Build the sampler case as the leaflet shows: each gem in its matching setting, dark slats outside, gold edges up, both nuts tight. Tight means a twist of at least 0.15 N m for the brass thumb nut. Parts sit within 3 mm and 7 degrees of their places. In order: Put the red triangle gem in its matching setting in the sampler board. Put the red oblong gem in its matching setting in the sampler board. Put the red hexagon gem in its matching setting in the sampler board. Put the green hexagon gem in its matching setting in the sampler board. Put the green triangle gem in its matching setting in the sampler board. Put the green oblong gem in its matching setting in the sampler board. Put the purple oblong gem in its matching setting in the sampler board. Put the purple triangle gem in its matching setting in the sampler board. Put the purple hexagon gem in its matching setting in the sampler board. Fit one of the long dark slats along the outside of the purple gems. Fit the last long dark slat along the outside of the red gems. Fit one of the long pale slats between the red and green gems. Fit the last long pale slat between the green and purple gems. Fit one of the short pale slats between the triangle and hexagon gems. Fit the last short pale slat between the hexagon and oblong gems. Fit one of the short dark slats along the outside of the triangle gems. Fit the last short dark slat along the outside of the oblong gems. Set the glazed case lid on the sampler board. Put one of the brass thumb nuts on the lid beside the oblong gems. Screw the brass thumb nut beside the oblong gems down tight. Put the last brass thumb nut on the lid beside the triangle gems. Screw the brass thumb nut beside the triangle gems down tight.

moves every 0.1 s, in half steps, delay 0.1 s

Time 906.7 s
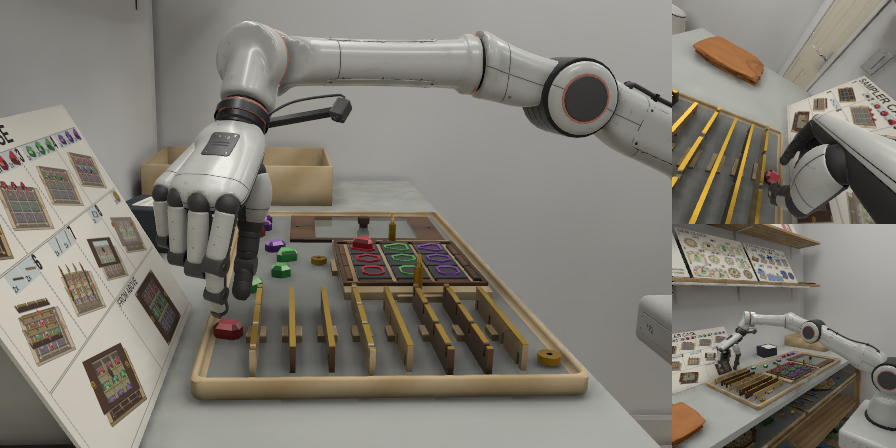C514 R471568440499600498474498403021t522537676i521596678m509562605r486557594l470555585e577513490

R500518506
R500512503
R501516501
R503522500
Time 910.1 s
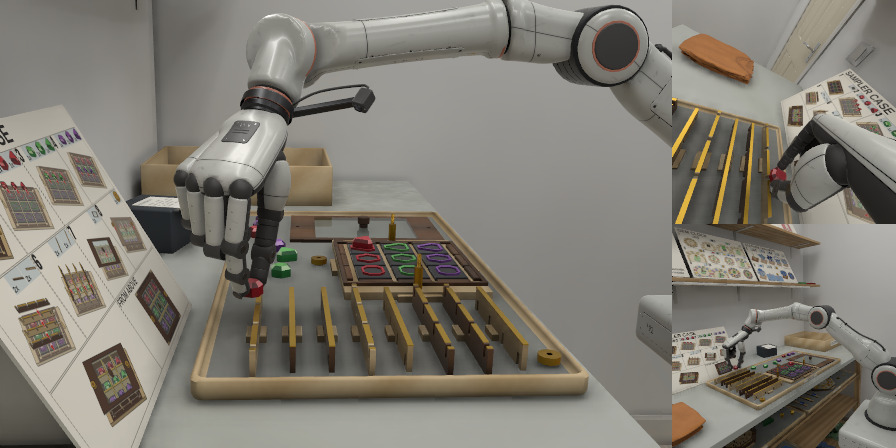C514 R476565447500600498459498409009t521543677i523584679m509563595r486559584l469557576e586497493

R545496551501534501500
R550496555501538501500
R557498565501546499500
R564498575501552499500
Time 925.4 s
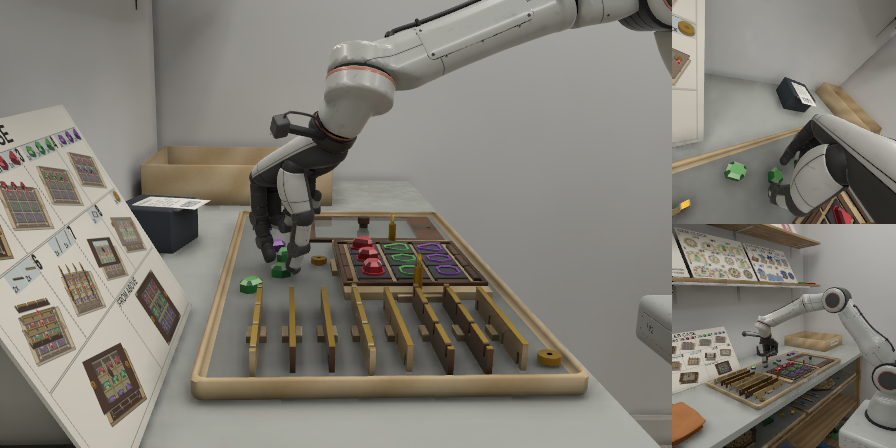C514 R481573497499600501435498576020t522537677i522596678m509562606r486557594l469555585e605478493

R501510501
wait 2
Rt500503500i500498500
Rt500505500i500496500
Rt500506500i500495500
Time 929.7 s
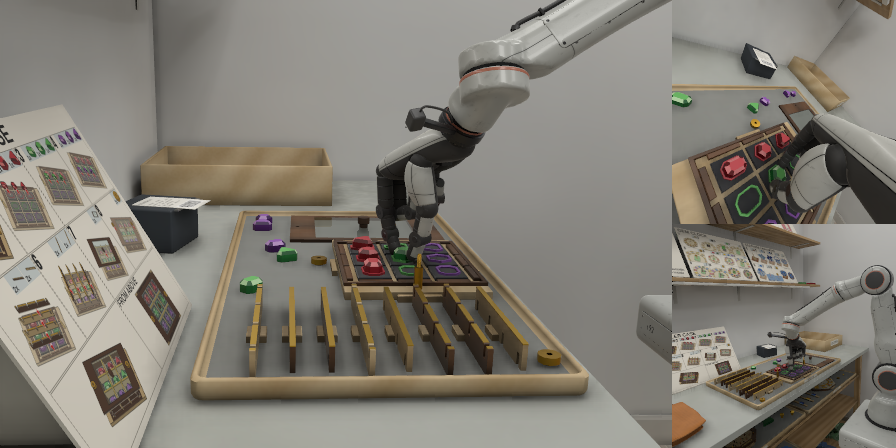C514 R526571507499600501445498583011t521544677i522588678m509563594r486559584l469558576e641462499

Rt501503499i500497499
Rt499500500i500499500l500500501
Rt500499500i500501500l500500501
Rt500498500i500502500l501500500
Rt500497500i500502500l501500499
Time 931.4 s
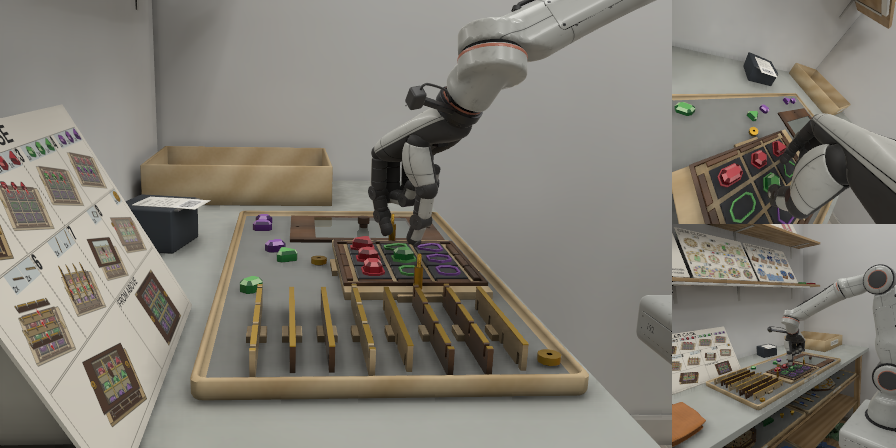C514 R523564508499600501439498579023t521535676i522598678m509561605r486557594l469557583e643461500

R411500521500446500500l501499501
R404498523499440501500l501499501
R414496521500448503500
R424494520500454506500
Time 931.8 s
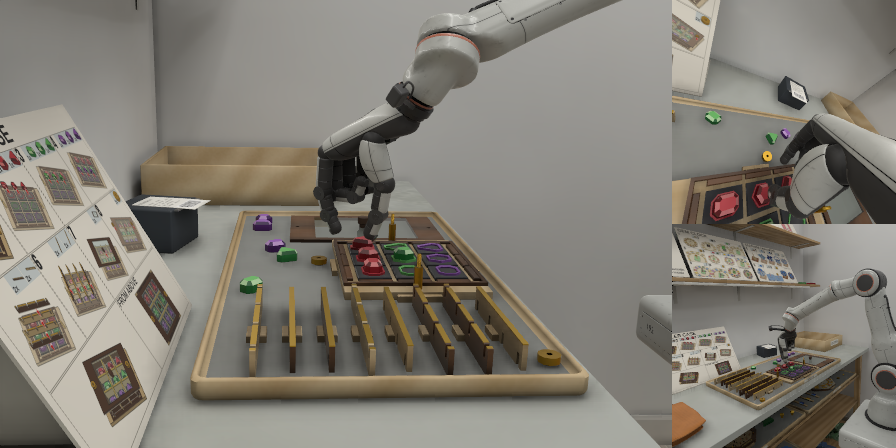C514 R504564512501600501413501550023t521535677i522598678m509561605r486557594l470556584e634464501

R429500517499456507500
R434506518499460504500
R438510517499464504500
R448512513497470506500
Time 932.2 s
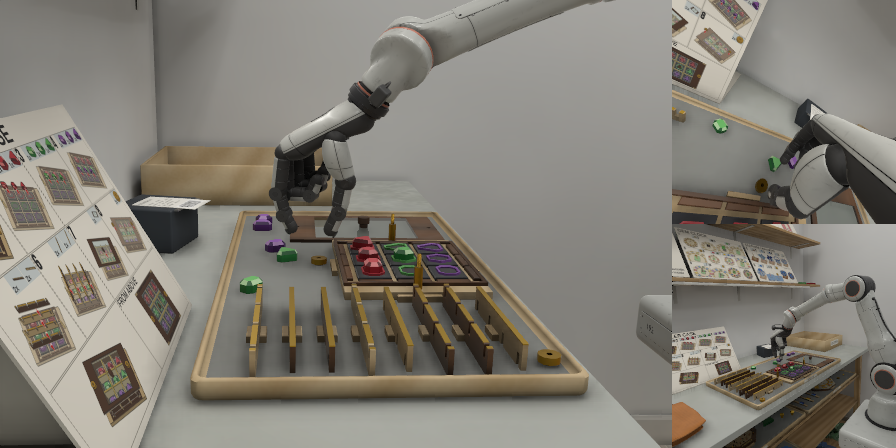C514 R489565516501600501402500519023t521535677i522598678m509561605r486557594l470555584e622468505

R462512510497476506500
R480508506499486504500
hold
hold
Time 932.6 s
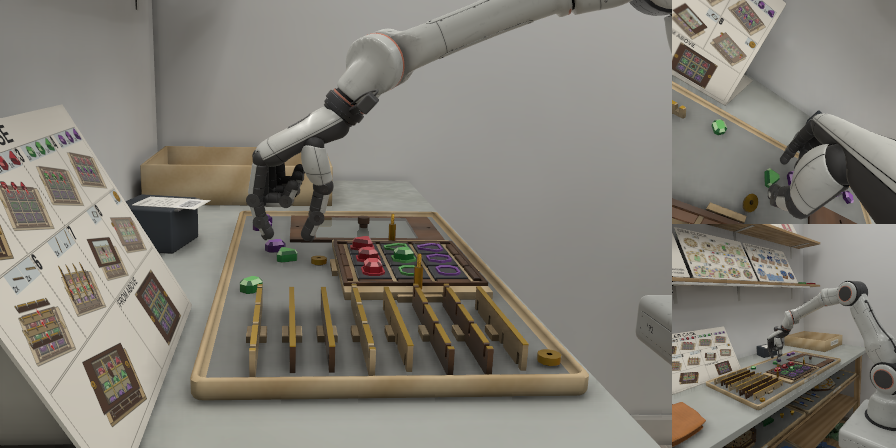C514 R481568517499600500400499504023t521535677i522598678m509561605r486557594l470555584e613472508

hold
R504508499
R504518499499502501500
R504518499
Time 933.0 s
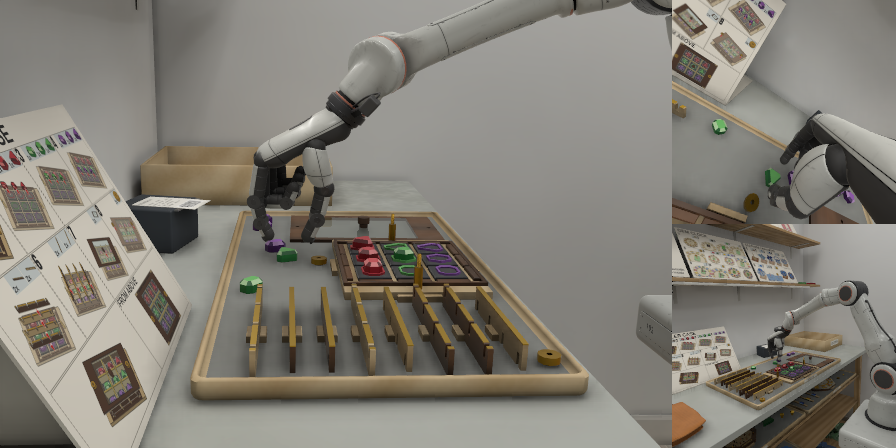C514 R482569517498600500400498505023t521535677i522598678m509561605r486557594l470555584e614472508

R503512500
R501514501501500501500
R503522500
R503520500
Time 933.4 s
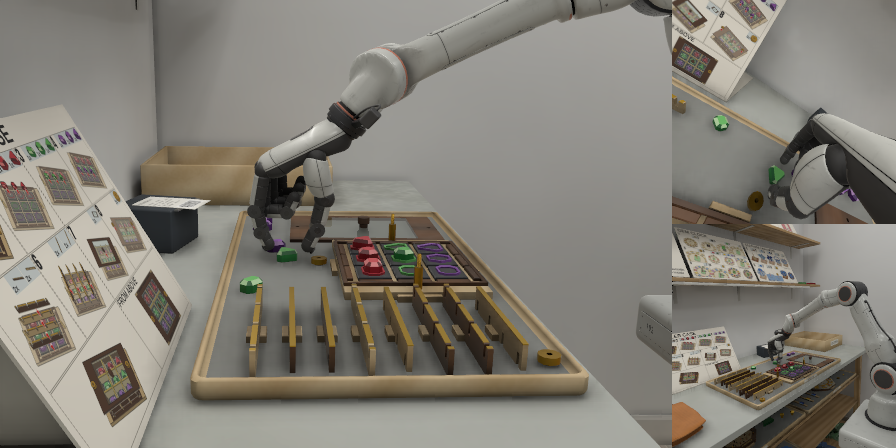C514 R482573517498600500400498505023t521535677i522598678m509561605r486557594l470555584e613473508

R501510501
R501502501
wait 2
Rt500505500i500494500
hold
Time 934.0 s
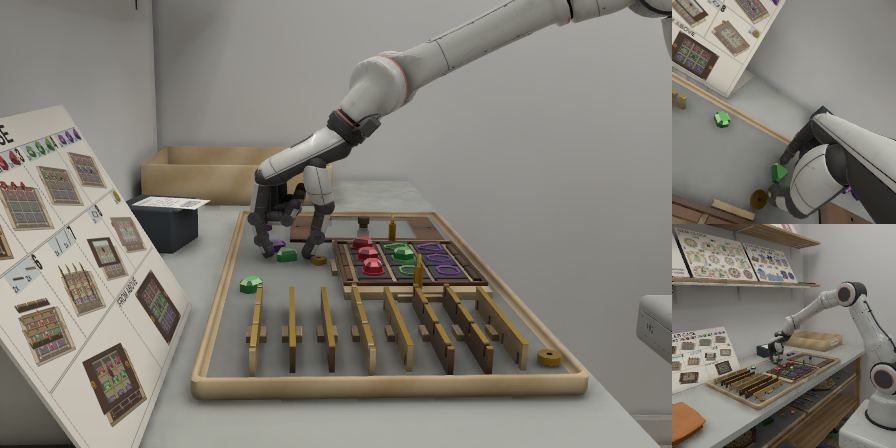C514 R482575517498600500400498505023t521535677i522598678m509561605r486557594l470555584e612473508

Ri500494500
Rt500505500i500494500
Rt500505500i500494500
Rt500506500i500494500
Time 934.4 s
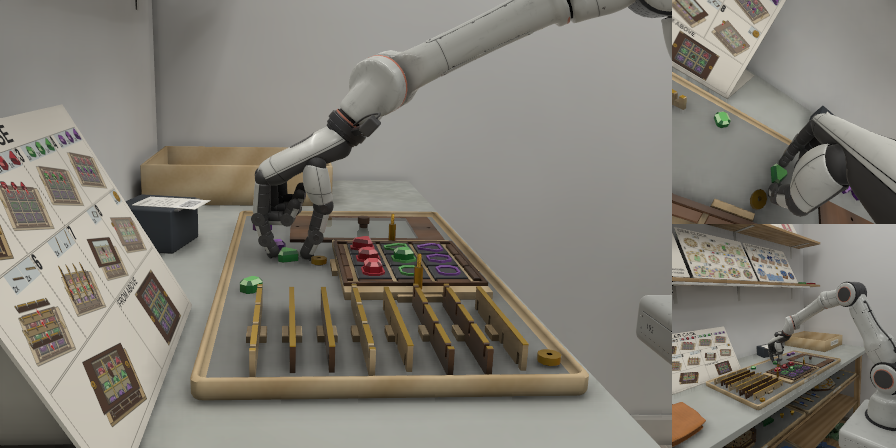C514 R482575517498600500400498505017t522538677i522590679m509562605r486557594l470555584e612473508

R501502499t500507499i501494499
Rt500505499i500497499
Rt501508498i501494498m500500497r500500497l500500498
Rm500499495r500500496l501500496
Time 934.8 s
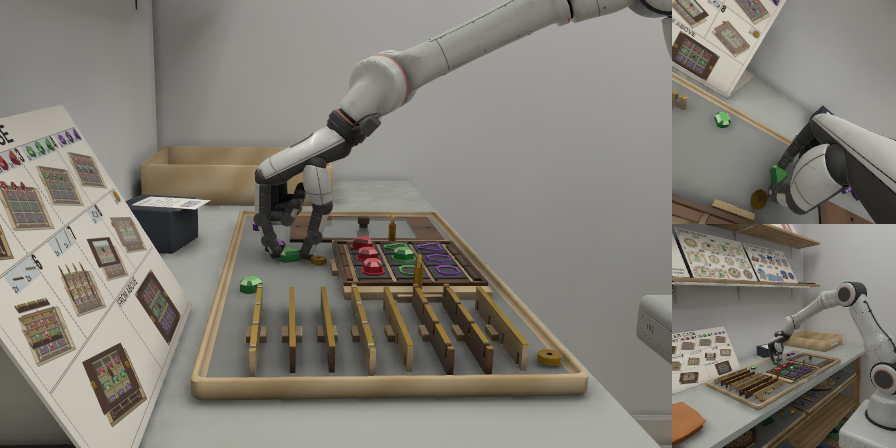C514 R482575517498600500400498505014t521539677i522587678m509562605r486557594l470555584e612473508

R501500501t501509498m500500495r500500496
R501498501m500500495r500500496l501501496
R500488500m500500495r500500496
R501474499
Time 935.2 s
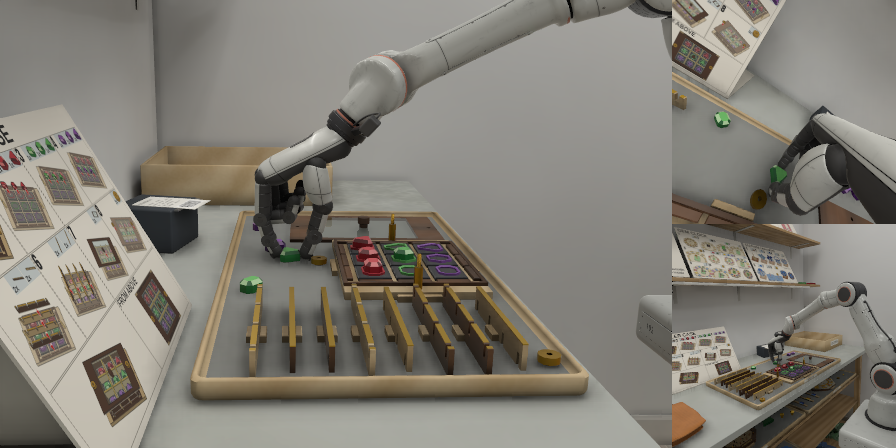C514 R482575517498600500400498505013t521539677i522586678m509562599r486557589l470556579e612473508

R510454501500504500500m500501497r500501497l500501498
R521434504500512500500
R540434506500522500500
R561456507500534500500m500500499r499502498l500500499
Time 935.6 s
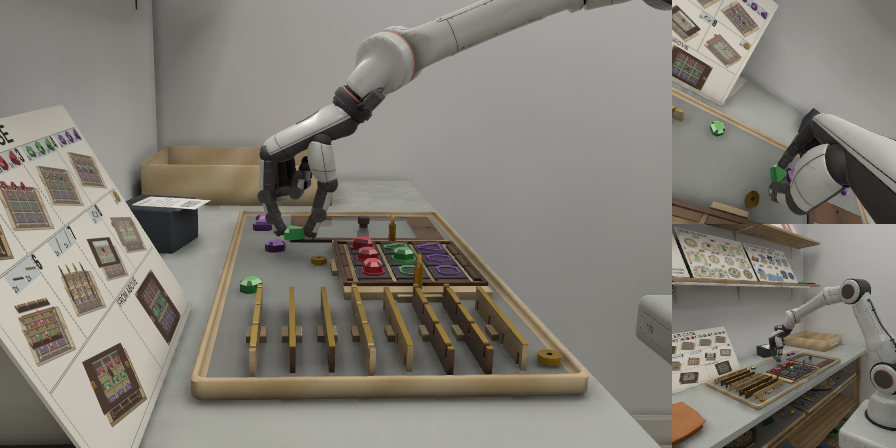C514 R484564518497600500401497512014t521540677i522587678m509563595r486558585l470557577e617470508

R572476507501544499500
R581488507500548497500
R583496510500548497500
R591504511501554496500
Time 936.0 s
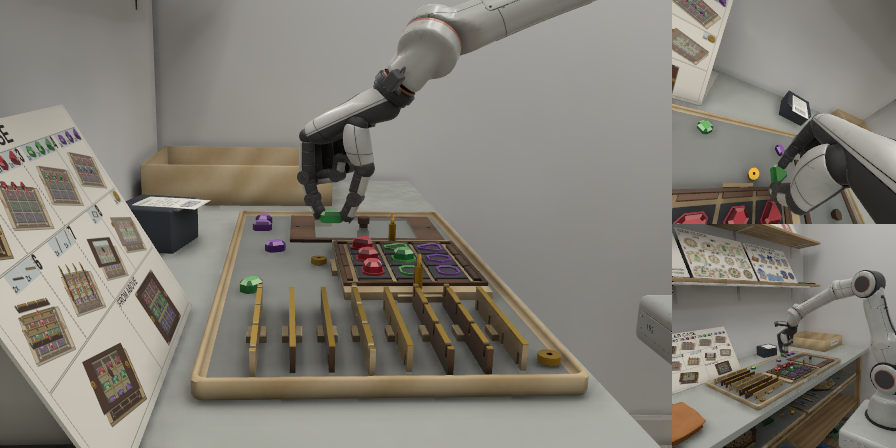C514 R500560519497600499410497543014t521540677i522587678m509563594r485559584l469557576e631464504

R599506514503560497500
R589516513503554497500
R576534511501544496500
R551542506501530496500
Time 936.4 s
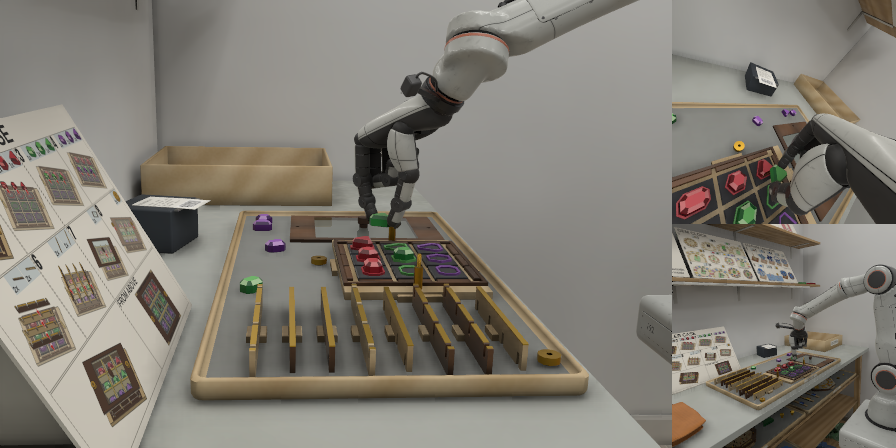C514 R520562522496600501435497576014t521540677i522587678m509563594r485559584l469557576e644461502

R525534503501516496500
R510520501
hold
hold
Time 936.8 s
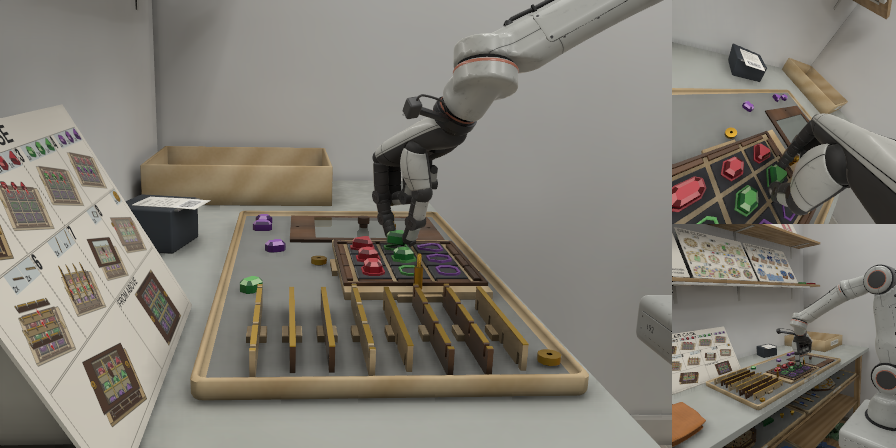C514 R525568523498600501443498582014t521540677i522587678m509563594r485559584l469557576e644461502

hold
hold
R500502500503502500500
R499506501504504501500
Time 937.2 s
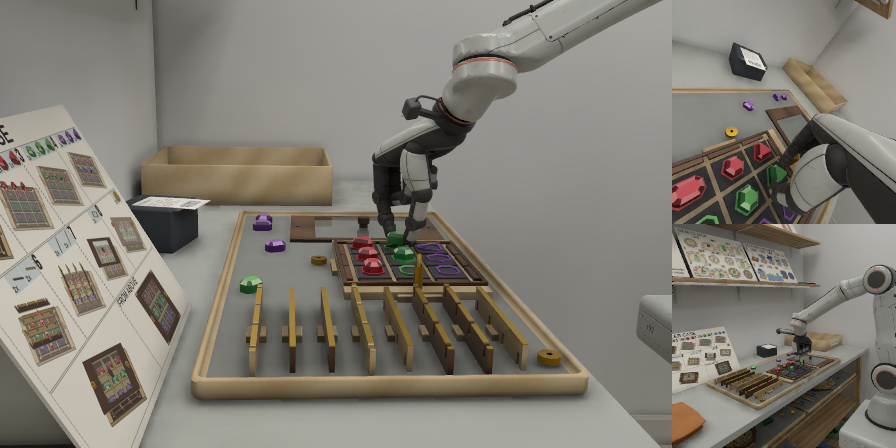C514 R525569523498600502443498582014t521540677i522587678m509563594r485559584l469557576e643461502

hold
R501504501
R503504500
R503506500
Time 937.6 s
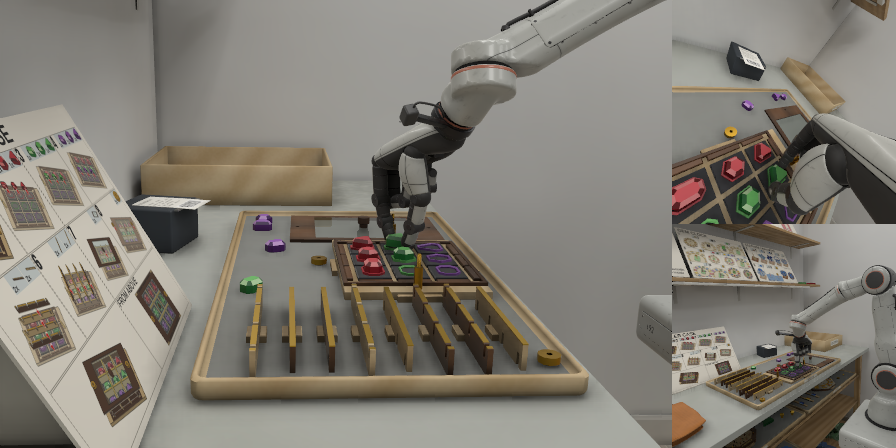C514 R525570523498600504444496583014t521540677i522587678m509563594r485559584l469557576e642462501

R501506501
R501504501
R501502501
hold
Rt502507499
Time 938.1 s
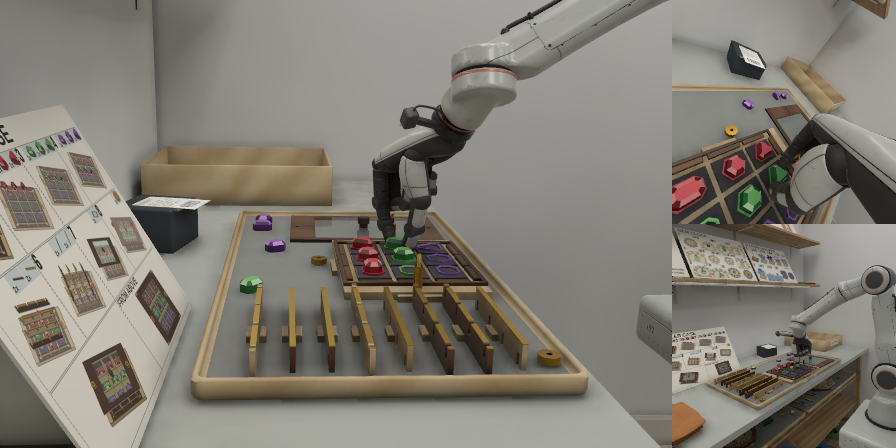C514 R525571523498600503444496583014t521540677i522587678m509563594r485559584l469557576e641462501

hold
Rt501506499i500495499
Rt500502500i500498500
Rt500499500i500501500
Rt500498500
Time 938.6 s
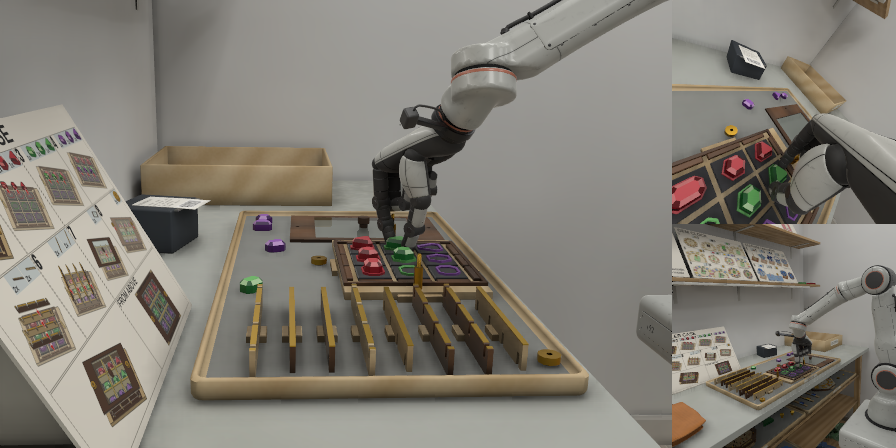C514 R525571523498600503444496583014t522540677i522587679m509563594r485559584l469557576e641462501

Rt500498500i500502500
Rt500497500i500502500
Rt500494500i499507500m500500502r500499502l500500501
Rm500500503r500500503l500499502
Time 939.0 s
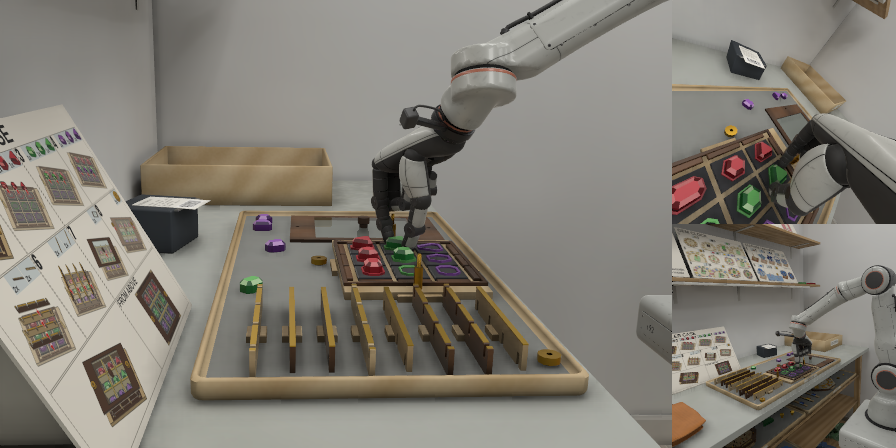C514 R525571523498600503445496583017t521538677i522590679m509563594r485559584l469557576e641462501

Rt500495500m500502505r500501505
Rm499501505r500501505l501500502
Rt500497500i500500499r500500503l501500502
R503488500m500500503r500500503l501500502
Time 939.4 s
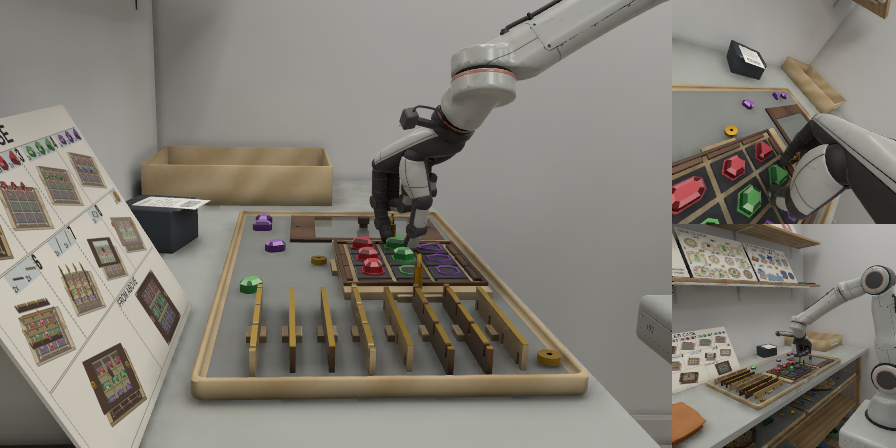C514 R525571523498600503444496583024t521535676i522596679m509564600r486560589l469557579e641462501

R501476499m500500503r500499502l500500502
R497466497499500501500t500502500r500499502l500500502
R492466494499498501500t500504500m500499502l500500502
R473476479500494500500t500504500m500499502r500499501l501500502
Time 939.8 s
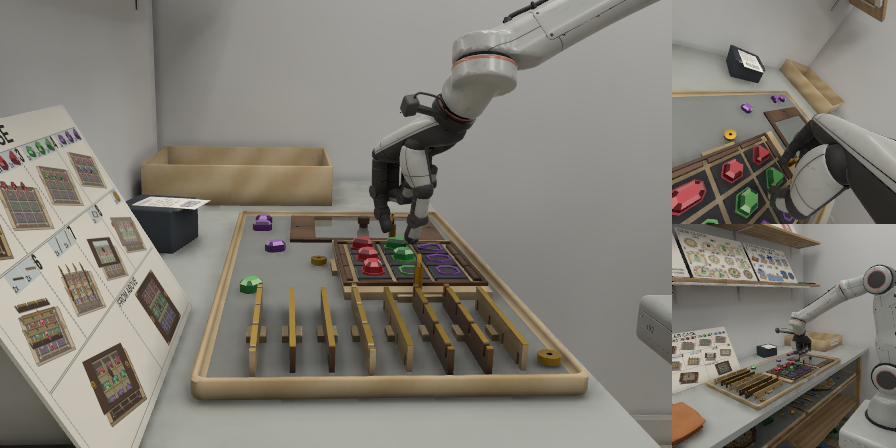C514 R524566522497600503444496583024t521534677i522596678m509563603r486558592l469556581e643461502

R450490459500490500500t500503500r500499501l501500502
R426500441499486499500r500499501
R408500425499482499500m500500501l501499502
R404498421500480500500
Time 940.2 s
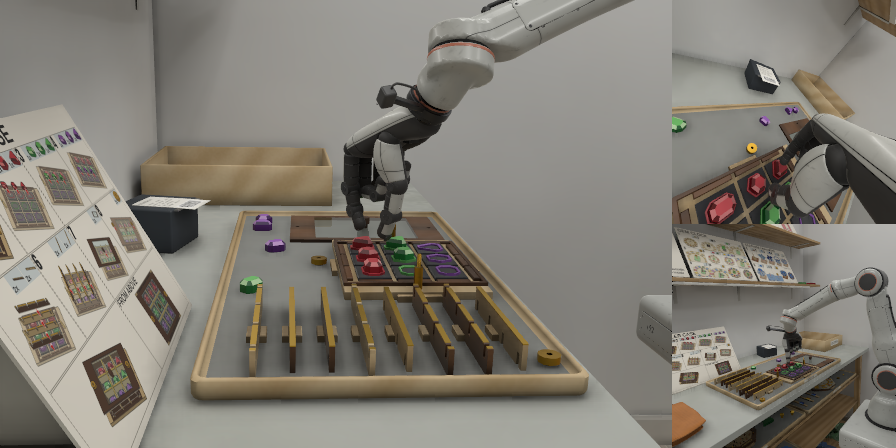C514 R511564512498600503437497578020t521537677i522596678m509562605r486557593l470556583e636463500

R404498418499480501500
R404498418499480501500
R402498420497480503500
R405506422497480503500
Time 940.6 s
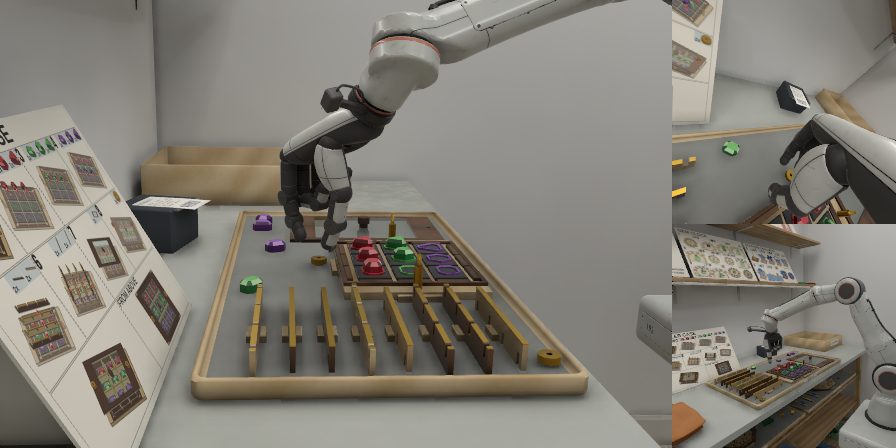C514 R489564494500600503426498567020t521537677i522596678m509562605r486557594l470555585e618470495

R419514434497482503500
R441516452497488503500
R465512470499492504500
R484504487
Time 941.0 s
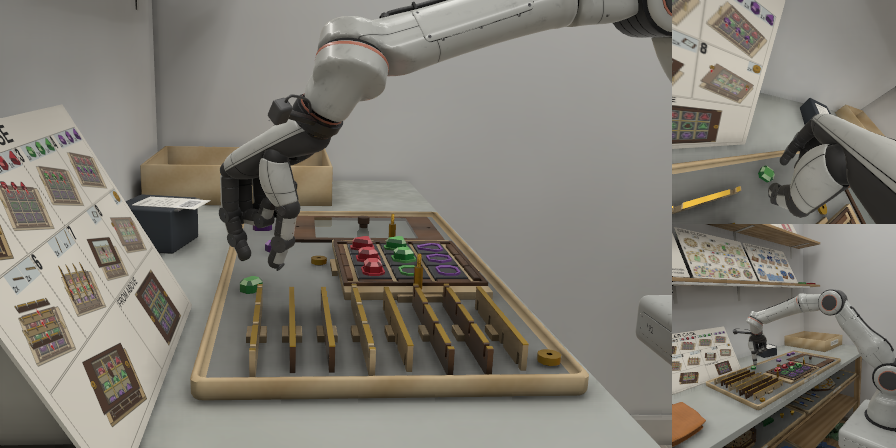C514 R474568481500600502419499559020t521537677i522596678m509562605r486557594l470555585e603481489

hold
R500496503497500503500
hold
hold
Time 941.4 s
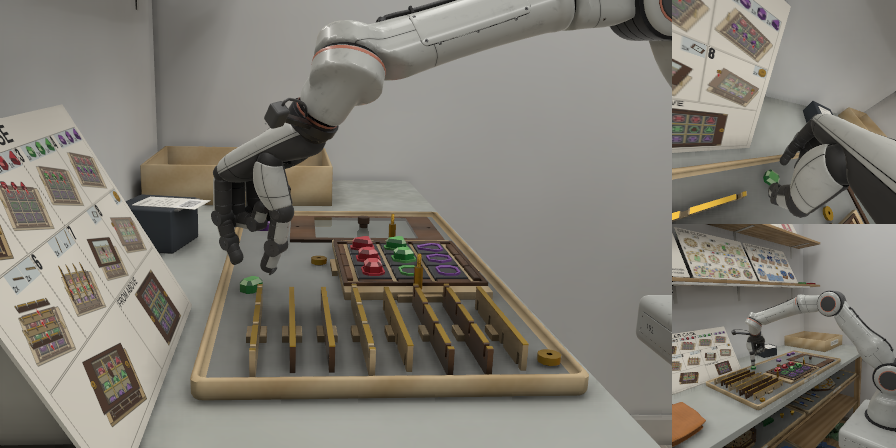C514 R472568479499600501419498558020t521537677i522596678m509562605r486557594l470555585e601482488

hold
hold
R503498503
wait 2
R501496501
hold
R501498501
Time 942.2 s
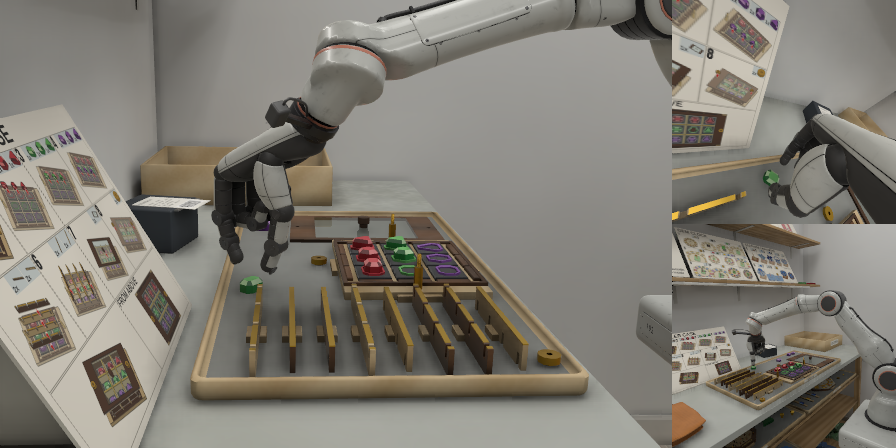C514 R472568480498600501419498558020t521537677i522596678m509562605r486557594l470555585e602481488

R501506501
R501520501
R501530501
R501530501
